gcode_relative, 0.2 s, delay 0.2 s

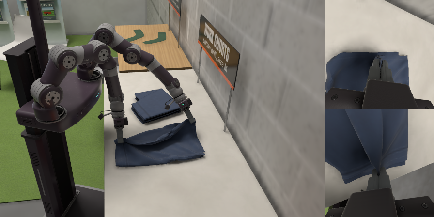R 287 10 874, 18 -36 -91, 41 -82 40, 4. L 618 244 907, 58 -24 -78, 23 -86 45, 6. Base. Camera 780 -1119 1857, -20 82 -54, 97 25 2

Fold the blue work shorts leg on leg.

T1 G91 G1 X-2.9 Y8.1 Z-7.2 A-2.9 B-1.7 C0.4 S3.5
T2 G91 G1 X-5.9 Y13.4 Z-13.4 A-2.2 B-0.4 C-0.5 S1.9
